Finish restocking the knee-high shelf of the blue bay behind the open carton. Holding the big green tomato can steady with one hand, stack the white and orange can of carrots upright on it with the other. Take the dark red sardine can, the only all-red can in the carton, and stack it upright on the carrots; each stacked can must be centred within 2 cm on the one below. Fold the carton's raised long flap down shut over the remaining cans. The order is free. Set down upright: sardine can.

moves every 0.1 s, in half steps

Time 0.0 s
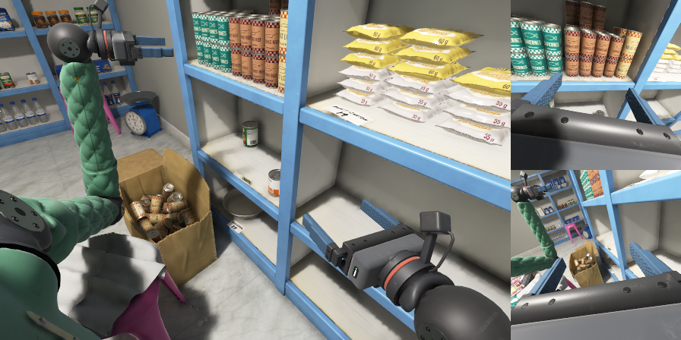C534 R539575337461507592592508538110e569673216 L447526443590511543542507410110e379643414

R500498498 L500496498
Le482500494
Le455496489
Le437492485
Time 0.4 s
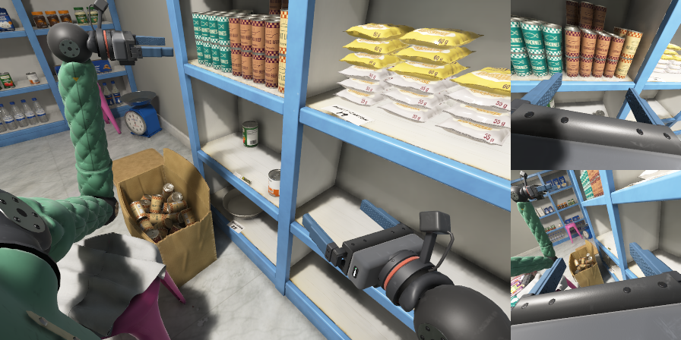C534 R539575337461507592592508538110e569673216 L447526443590511543543507410110e374642413

Le435490483
L499496496e435486481
Le438486481
Le439484483
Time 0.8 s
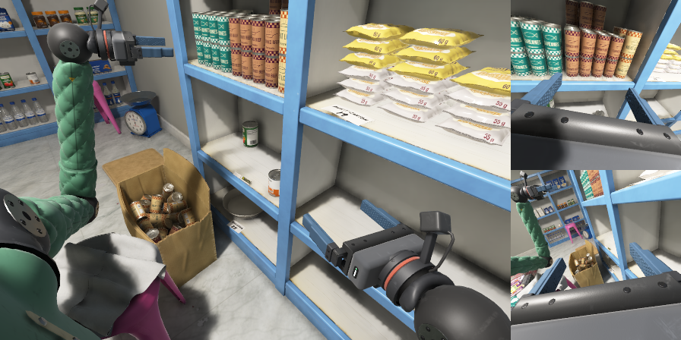C534 R539575337461507592592508538110e569673216 L447526443590511543543507410110e361639410

Le441482482
Le443480482
Le445478481
Le447478481
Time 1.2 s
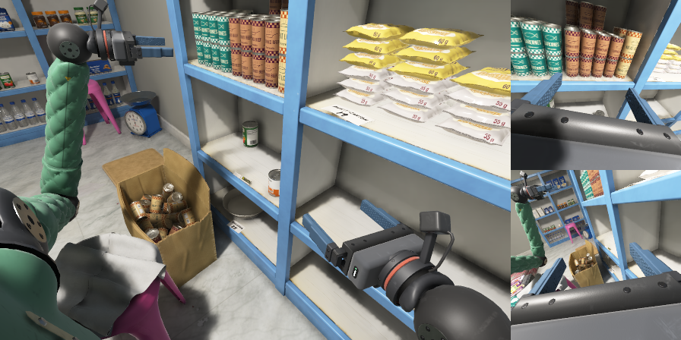C534 R539575337461507592592508538110e569673216 L447526443590511543542507410110e348634406

Le449476482
Le451476482
Le453474482
Le455474481
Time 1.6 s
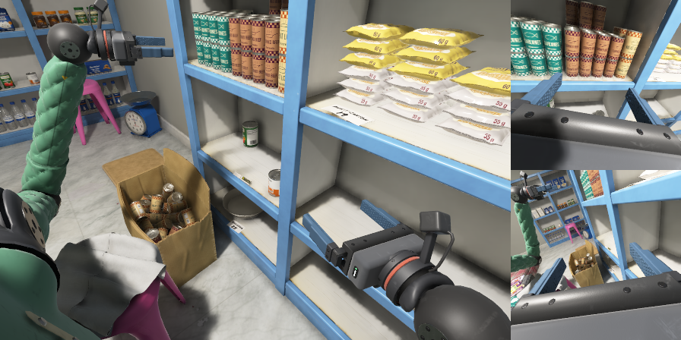C534 R539575337461507592592508538110e569673216 L447526443590511543542507410110e338628403

Le457472483
Le457472483
Le462472484
hold
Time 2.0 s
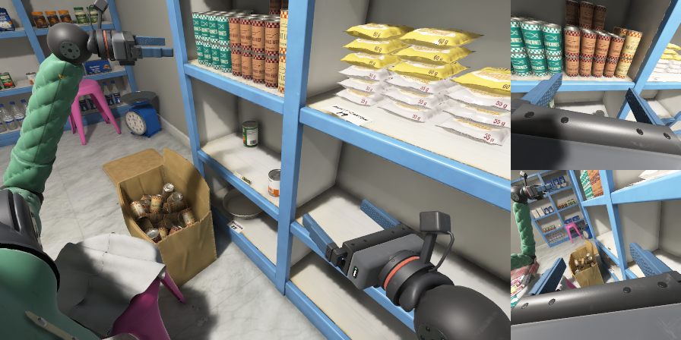C534 R539575337461507592592508538110e569674216 L447526443590511543543507410110e329622399

hold
hold
hold
Re514490489
Re529478475
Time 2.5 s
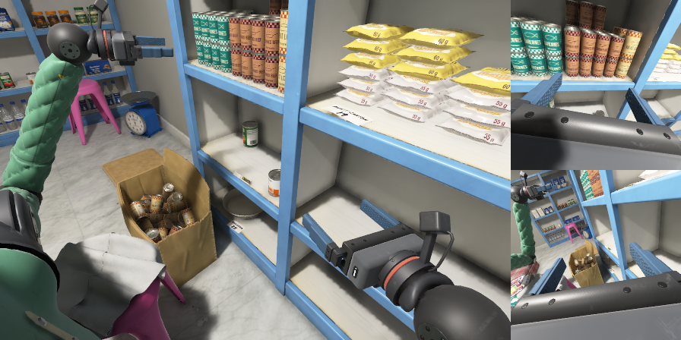C534 R539575337461507592592508538110e570673215 L447526443590511543543507410110e328622399

Re534472468 Le493496497
Re534470470
R498498500500500498480e532472477 L498498498500500500470
R495502513501500494500e521482502 L493506504498502502500
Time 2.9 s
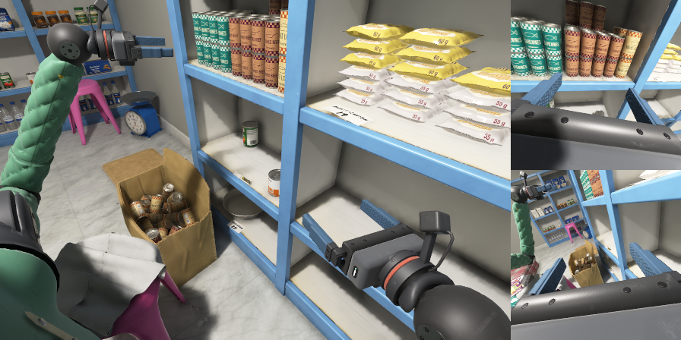C534 R539575337462507592592507538110e578667208 L447526443590511543542507410110e327621398

R489504533501500487500e513490532 L483520514493502508500
R478508558500500480500 L467540528489504515500
R470512580500500473500 L453556539484506520500
R467516593500500469500 L445570547481506525500
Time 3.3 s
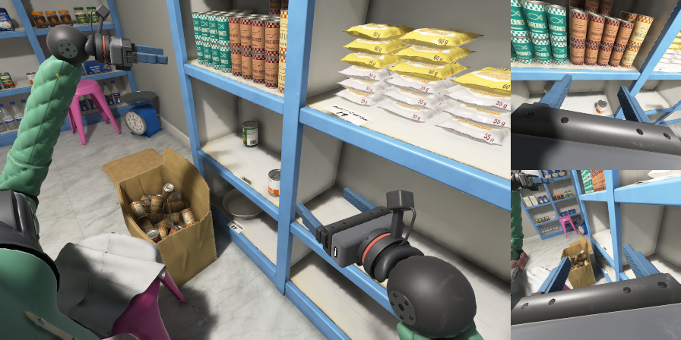C534 R535577350463513592592495538090e581664220 L440535449589523539539503408080e326624395

R465516595499500466500 L441574550479506527500
R464516598498500464500 L439576550480506529500
R466518596497498466500 L439576548482504529500
R464518596499496467500 L440580544482502531500e474486483
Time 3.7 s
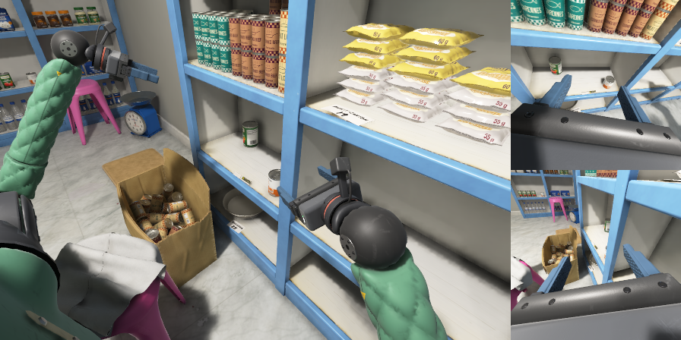C534 R527582371467523591588472539090e583658241 L428552460584545530535497406080e323625392

R462520596499496469500 L441586537483500532500e473484481
R457524593502494473500 L443590531482500532500e475488481
R452528590505490476500 L446596524484498532500e476494476
R449534585510488481500 L452600515486494532500e476498473
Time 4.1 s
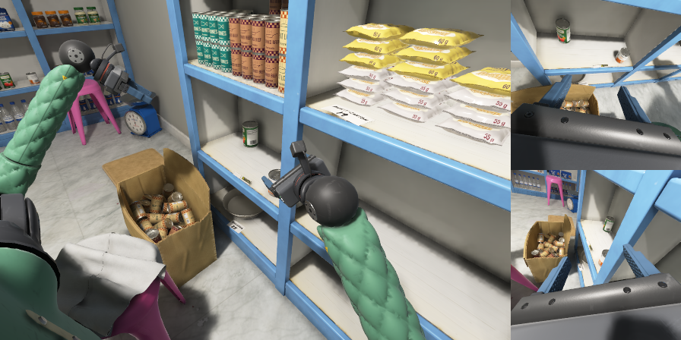C534 R518587391467528590578454543090e582653258 L416572468571566523536493407080e318623387

R444540582514488487500e456518551 L456602505486492532500e475500471
R440546574517486492500e439538540 L460604496486492532500e476502466
R435548567520482500500e440542527 L464604487488492529500e476504464
R434550555524480507500 L471604480489490527500
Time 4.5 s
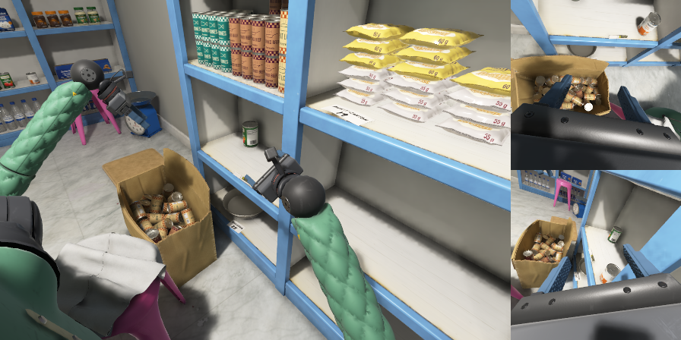C534 R507596406461522589571445545090e572659267 L408592468556581519542493410080e313624380

R431554548525478513500 L476606473489488527500
R434552537526478517500 L481602469489488527500
R441550529523480520500 L481602471489488527500
R455538520517484521500 L487582476491492523500
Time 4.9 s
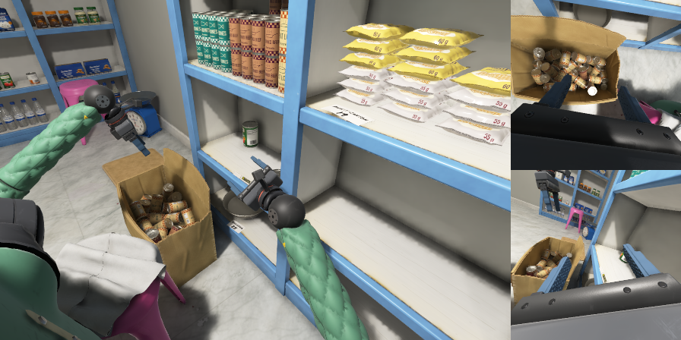C534 R491609417444499583569444546090e566663267 L402618462535592516552495415080e308625372

R464526514512488520500e518480508 L489566480492494518500
R468524513512490518500e538458516 L492560481491494516500
R473524516508492519500e518474519 L492566483492492518500
R478524519505494522500e451534511 L494570483490492521500
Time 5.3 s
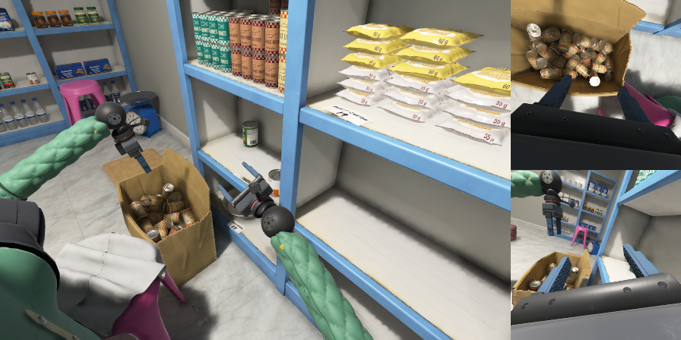C534 R485614420440485578572449546090e571658269 L401631459523597512556497417080e306623369

R475520518504494526500e395580504 L496578482489494523500
R485510518502500528500e394574501 L498588482485494526500
R500498518496506529500e433540502 L499594484484492528500
R512488516491512526500e496498509 L503588485484494528500
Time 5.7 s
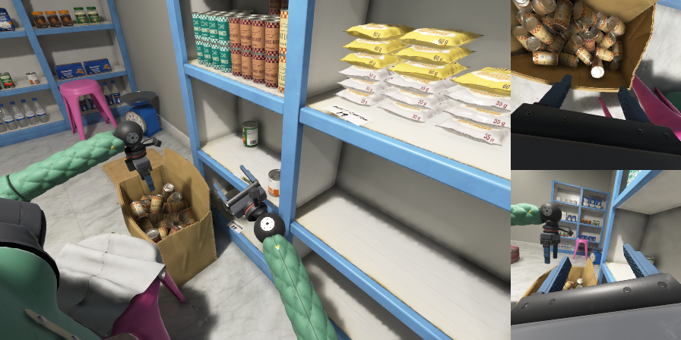C534 R482618425442473577580463547090e554670270 L400650455505600503560499420080e305617373

R517480513489514523500e570444520 L506578489483496526500
R522472507488516521500e617398530 L507568492484496522500
R526476505487516517500e618378534 L507564494484496520500
R528480504489518515500e597384534 L509564492484496520500
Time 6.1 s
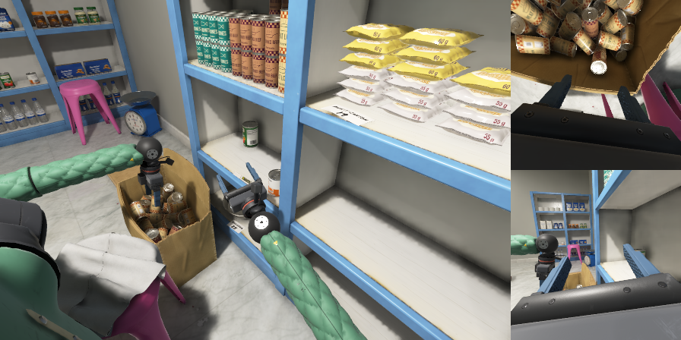C534 R485615428456471585590482540090e573653275 L401667453487599490563501423080e308609385

R532482507487522515500 L509562494484496520500
R532486507487526517500 L509560492483496518500
R531490510487530515500 L507544494486498513500e538454561
R527498511486532513500 L503526497492498508500
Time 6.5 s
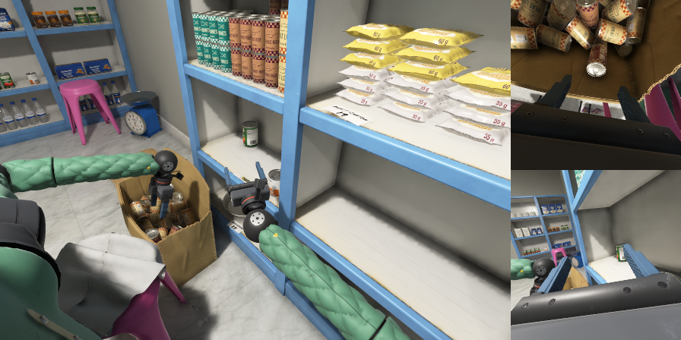C534 R492612430475475593597496525090e584636280 L403682452473594477565501424080e316600398

R527504512488534511500 L500508498
R525514511488536509500 L500500498500500500500
R523516511489536506500
R521520512489536504500e466512532
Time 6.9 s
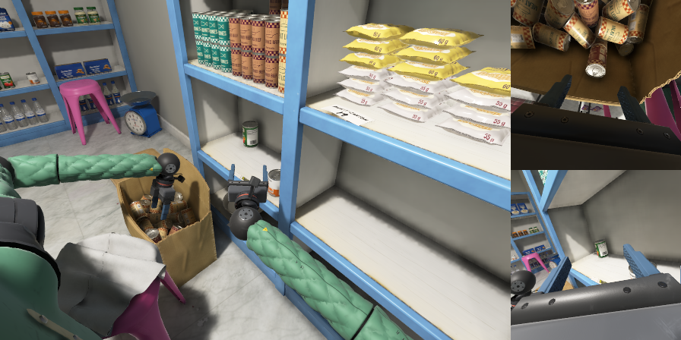C534 R498615433504484599600505497090e580636286 L403684452471592475566500425080e317598400

R519526510488534503500
R514526509488534503500
R514530509488536503500
R514532509488536503500 L502494498
